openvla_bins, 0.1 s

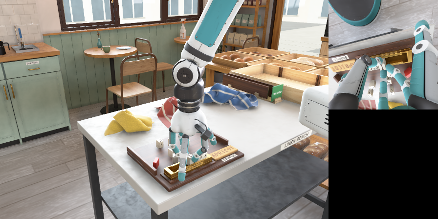R 72 133 795, 4 91 41, -84 -19 51, 17, tips 0 -16 147, 102 -33 138, 8 12 145, -11 16 148, -98 -32 140. Base. Camera 489, -2 -92 -39

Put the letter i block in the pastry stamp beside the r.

128 129 128 128 128 128 4 128 128 128 129 128 127 128 128 128 128 128 128 128 128 128 128 128 128
